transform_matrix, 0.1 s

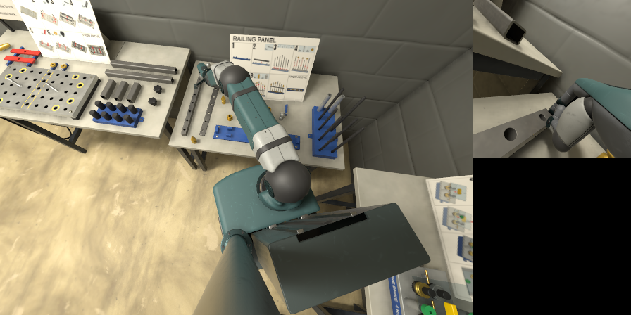R 851 127 17, 38 12 -92, 92 4 39, 0, tips 21 44 80, 16 55 126, 6 43 74. Base. Camera -6 157 814, 35 -10 -93, -28 -96 0
matrix: -0.083 0.920 0.383 0.851 0.992 0.041 0.116 0.127 0.091 0.389 -0.917 0.017; gripper: 0.000; thumb: 0.021 0.044 0.080; index: 0.016 0.055 0.126; middle: 0.006 0.043 0.074
base: 0.000 0.000 0.000

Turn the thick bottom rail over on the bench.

matrix: -0.071 0.935 0.348 0.820 0.994 0.036 0.106 0.117 0.087 0.354 -0.931 0.015; thumb: 0.021 0.045 0.080; index: 0.017 0.046 0.123
base: 0.000 0.000 0.001
